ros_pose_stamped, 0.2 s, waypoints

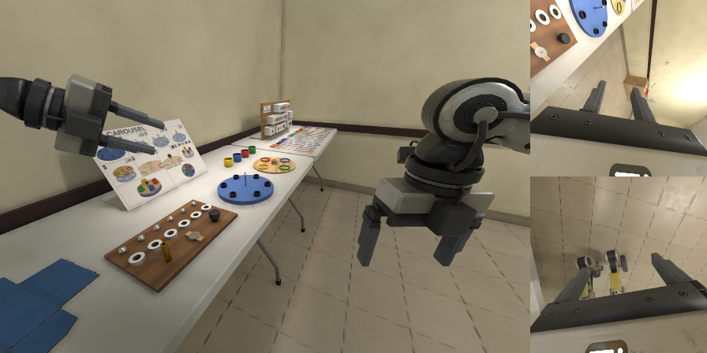R 344 -212 179, 0 0 -100, 0 -100 0, 110. L 503 216 323, 55 -70 -45, 9 -49 87, 45. Base. Camera 132 -1 409, 91 -1 -42, -1 -100 0
right_pose: {position: {x: 0.3437, y: -0.2117, z: 0.1787}, orientation: {x: 1.000, y: 0.000, z: 0.000, w: 0.000}}
right_gripper: {position: 0.1100}
left_pose: {position: {x: 0.5026, y: 0.2158, z: 0.3230}, orientation: {x: 0.832, y: 0.182, z: 0.226, w: 0.473}}
left_gripper: {position: 0.0446}
base: {forward: 0.0000, left: 0.0000, turn_left: 0.000}

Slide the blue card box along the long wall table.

right_pose: {position: {x: 0.3441, y: -0.2123, z: 0.1791}, orientation: {x: 1.000, y: 0.000, z: 0.000, w: 0.000}}
left_pose: {position: {x: 0.5021, y: 0.2177, z: 0.3233}, orientation: {x: 0.832, y: 0.181, z: 0.226, w: 0.473}}
base: {forward: 0.0009, left: 0.0000, turn_left: 0.218}
